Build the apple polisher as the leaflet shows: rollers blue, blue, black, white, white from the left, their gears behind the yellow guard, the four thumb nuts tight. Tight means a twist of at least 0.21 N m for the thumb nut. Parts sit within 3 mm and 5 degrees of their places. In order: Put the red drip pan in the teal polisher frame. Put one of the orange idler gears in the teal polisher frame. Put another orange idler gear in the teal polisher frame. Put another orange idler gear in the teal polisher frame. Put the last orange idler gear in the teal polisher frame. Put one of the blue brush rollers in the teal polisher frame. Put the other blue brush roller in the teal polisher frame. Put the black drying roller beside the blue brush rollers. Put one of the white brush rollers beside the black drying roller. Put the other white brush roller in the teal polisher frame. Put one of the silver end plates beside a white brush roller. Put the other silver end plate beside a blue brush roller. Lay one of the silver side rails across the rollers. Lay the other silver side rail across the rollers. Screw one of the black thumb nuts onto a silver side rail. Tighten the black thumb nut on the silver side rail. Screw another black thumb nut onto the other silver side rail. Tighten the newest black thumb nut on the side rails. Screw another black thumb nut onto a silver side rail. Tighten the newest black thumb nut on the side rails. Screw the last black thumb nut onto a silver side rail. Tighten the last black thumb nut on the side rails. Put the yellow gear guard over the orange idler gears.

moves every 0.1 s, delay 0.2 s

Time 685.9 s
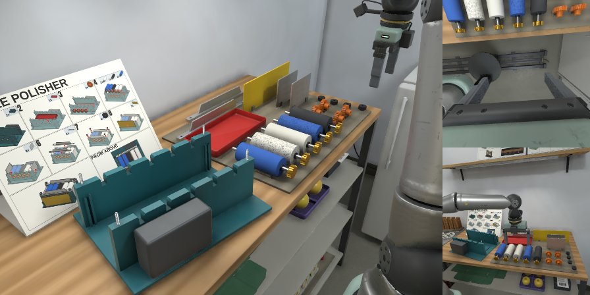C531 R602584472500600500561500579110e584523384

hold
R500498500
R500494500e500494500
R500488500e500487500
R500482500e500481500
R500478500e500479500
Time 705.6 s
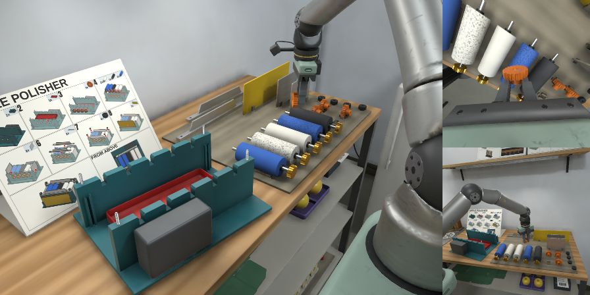C531 R556613505500600500494500600021e578511428

R460494481499481501500
R460494481499481501500
R461495481500481500500
R461495481500481500500
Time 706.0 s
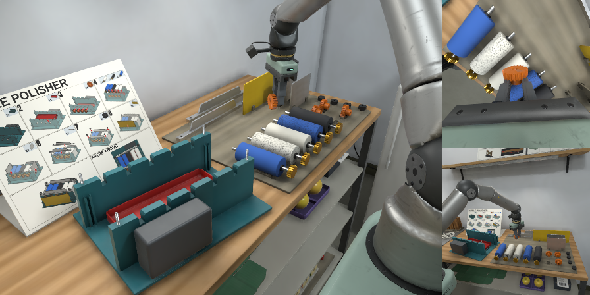C531 R538610496500600500465500594021e573507425

R461495481500481500500
R461496482500481500500
R462496481500481500500
R462495481500481500500
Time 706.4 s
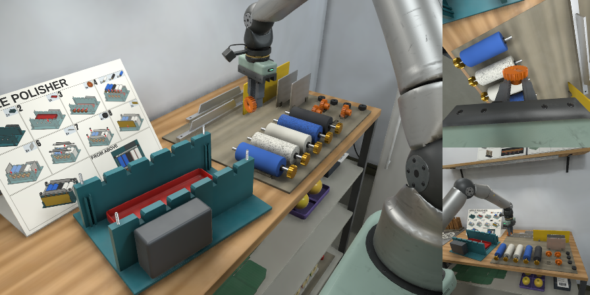C531 R521608488500600500440500580021e567506423

R461495481500481500500
R462496482500481500500
R462496482500481501500
R461495482500481501500
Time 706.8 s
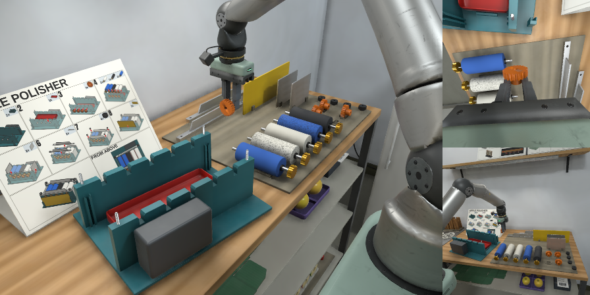C531 R504606479500600500419500559021e560506421

R461495482500481500500
R460496481500481500500
R461496481500481500500
R460496480500481500500
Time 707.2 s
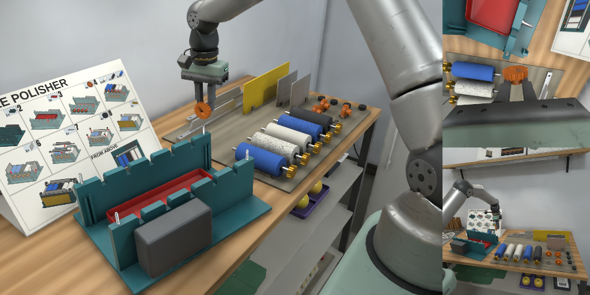C531 R487604471500600500406500533021e553508421

R460497480500481500500
R459499480500481500500
R459500479500481500500
R458501478500481500500
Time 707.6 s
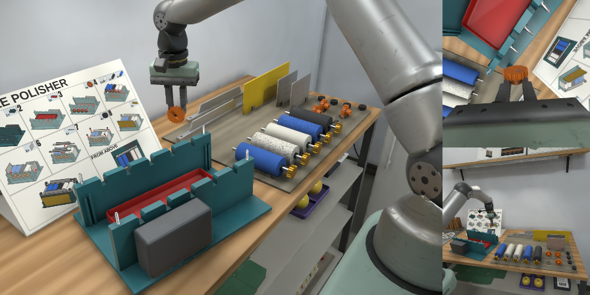C531 R469603462500600500400500504021e543513420

R457503477500481501500
R457506477500481501500
R457510475500481500500
R457514474500481500500
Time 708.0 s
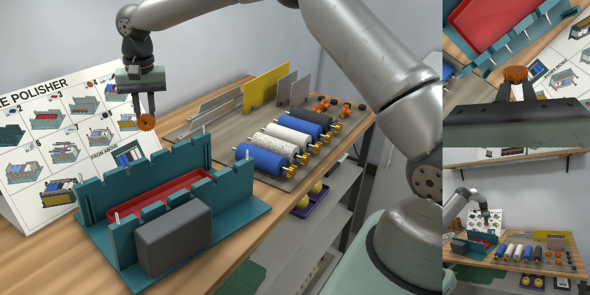C531 R451604452500600500403500475021e531521418

R460522473500482500500
R465529474500482501500
R475537477500483501500
R485541481501485500500
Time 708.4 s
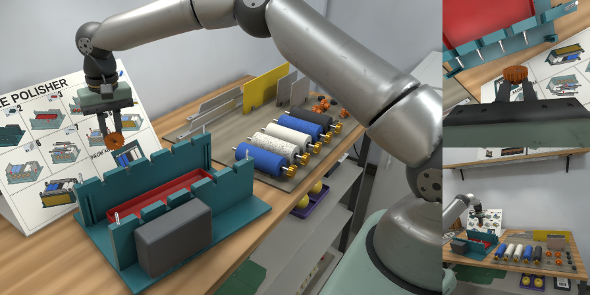C531 R434614440500600499414500448021e517533414

R497532485500490500500e496513503
R505520488500494501500
R506508494
R502502497500499500500
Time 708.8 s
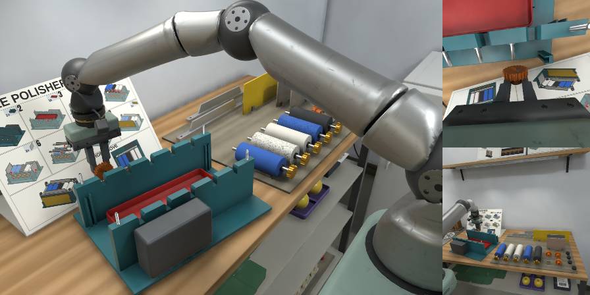C531 R431628433500600500424500435021e514538415

hold
hold
R502500498
R503500496
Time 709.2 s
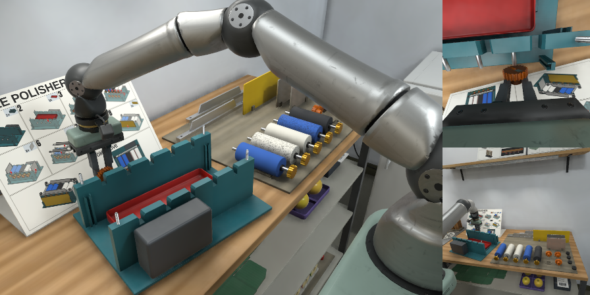C531 R431628432500600500425500434021e515538415

R504500496
R504500496
R504500495
R505499493
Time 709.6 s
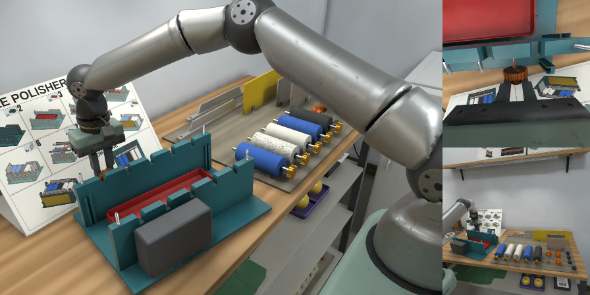C531 R433628431500600500425500434021e516536415

R507500492
R508501492
R506500493
R505500494
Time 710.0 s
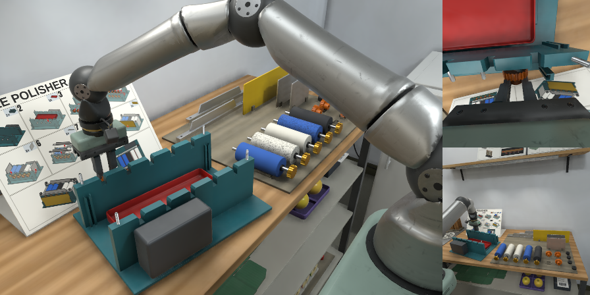C531 R436628427500600500425500434021e518533415

hold
hold
R500500499500500499515
hold
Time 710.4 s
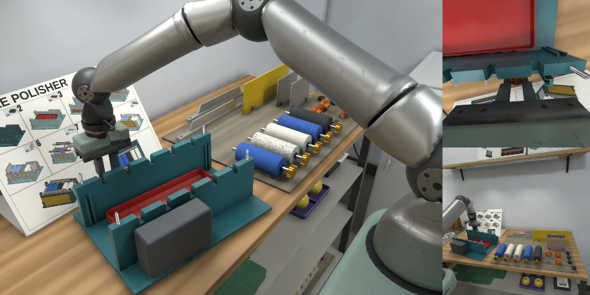C531 R437628426500600500425500434021e518531415

hold
hold
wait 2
R500488504500502500500
R501476509500505500500
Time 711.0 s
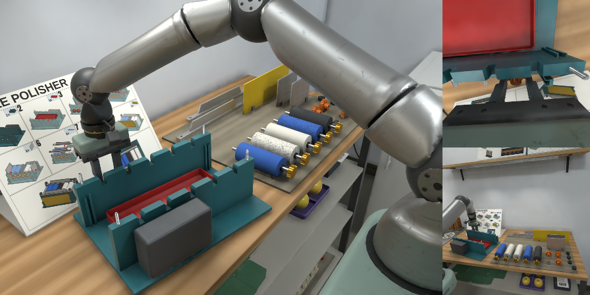C531 R437628426501600500425501434036e518531414

R512470514500510501500
R524472518499515500500
R531476520500518500500
R531482519500518500508
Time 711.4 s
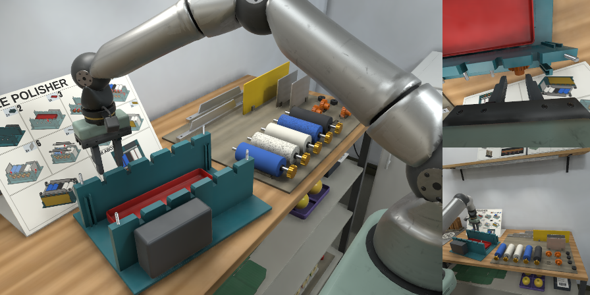C531 R440618430500600500418500443036e524524415

R529486517500518500500
R528489517500519500500
R527491515499519499500
R526492515499518499500
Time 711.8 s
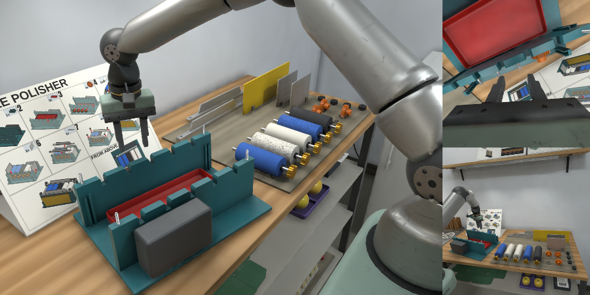C531 R454611439500600500405500468044e534514416

R525493515500518500500
R525494514500518500500
R525493514500519500500
R524494514500519500500
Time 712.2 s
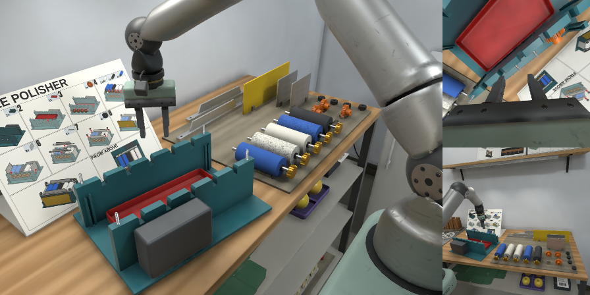C531 R465607445500600500400500496044e542508415

R524495514500518499500
R525495515500518499500
R525497514500518500500
R525497514500518500500
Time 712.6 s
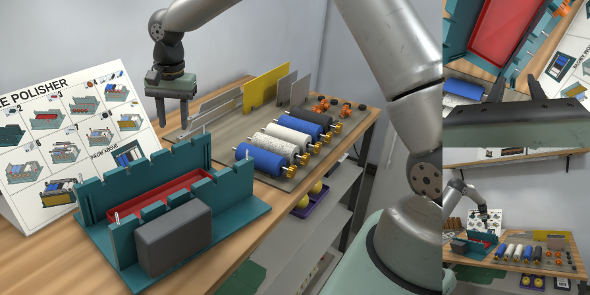C531 R476605452500600500403500525044e547504414

R526498514500519500500
R527500515500519500500
R528502516500518500500
R528505516500518500500
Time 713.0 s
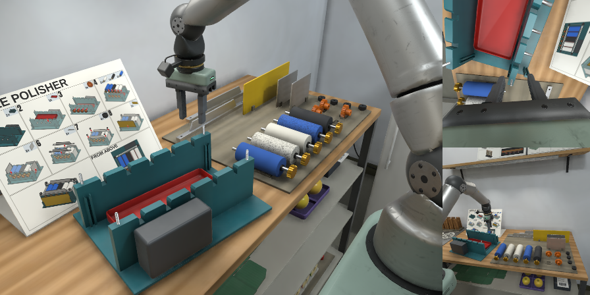C531 R487604458500600500414500551044e553501413

R528510516500518500500
R529516516500518499500
R525526515500518499500
R520533512500516500500
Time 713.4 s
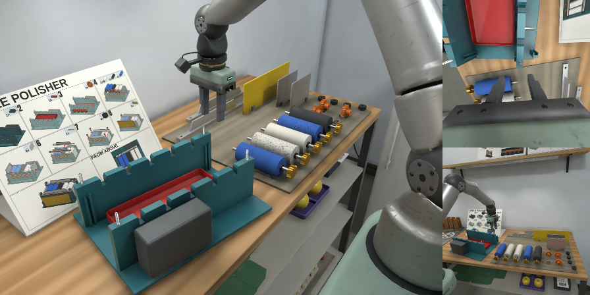C531 R499607465500600500431500573044e557500414

R512532507500512500500
R506526503500508500500
R501515500
hold
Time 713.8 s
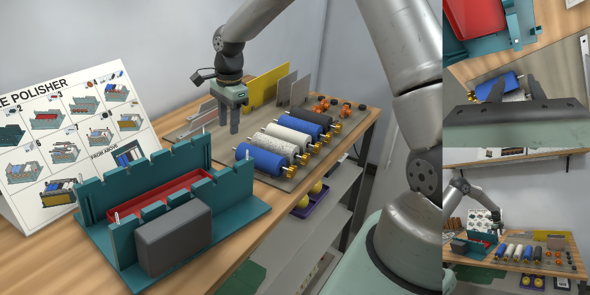C531 R507620470500600500449500586044e556505419

hold
B500499500
B500493500
B500480500
